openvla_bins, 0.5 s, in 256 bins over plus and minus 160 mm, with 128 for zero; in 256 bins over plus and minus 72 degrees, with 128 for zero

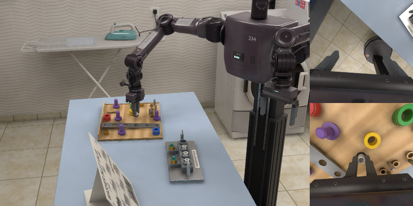R -102 47 2189, 2 91 41, 54 -36 76, 18. L 442 49 1471, 2 91 42, -67 -30 68, 110. Base. Camera 1861, -2 -91 -42

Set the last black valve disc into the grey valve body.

169 125 60 128 118 124 27 128 128 128 128 128 128 255 128 128 128
